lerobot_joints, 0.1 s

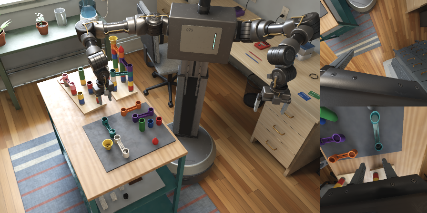R joints 75 79 -87 116 -82 -7 -95, 346 -503 180, 0 0 -100, 65 -76 0, 48. L joints 130 32 -129 91 -74 32 142, 539 329 420, 1 0 -100, 0 100 0, 110. Torso joints 858. Base. Camera 1524 -93 1368, -70 -6 -71, -11 99 3
{"right_j1.pos": 75.1, "right_j2.pos": 79.1, "right_j3.pos": -86.8, "right_j4.pos": 116.1, "right_j5.pos": -81.5, "right_j6.pos": -7.0, "right_j7.pos": -94.6, "right_grip.pos": 44, "left_j1.pos": 129.7, "left_j2.pos": 32.2, "left_j3.pos": -129.0, "left_j4.pos": 91.3, "left_j5.pos": -74.4, "left_j6.pos": 32.4, "left_j7.pos": 141.8, "left_grip.pos": 100, "t1.pos": 857.8, "forward.pos": 0.0, "left.pos": 0.0, "turn_left.pos": 0.0}

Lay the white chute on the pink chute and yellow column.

{"right_j1.pos": 81.6, "right_j2.pos": 70.1, "right_j3.pos": -95.7, "right_j4.pos": 110.2, "right_j5.pos": -78.7, "right_j6.pos": -6.9, "right_j7.pos": -90.3, "right_grip.pos": 44, "left_j1.pos": 129.8, "left_j2.pos": 32.2, "left_j3.pos": -129.0, "left_j4.pos": 91.1, "left_j5.pos": -74.5, "left_j6.pos": 32.6, "left_j7.pos": 141.6, "left_grip.pos": 100, "t1.pos": 856.4, "forward.pos": 0.2, "left.pos": 0.0, "turn_left.pos": 0.0}
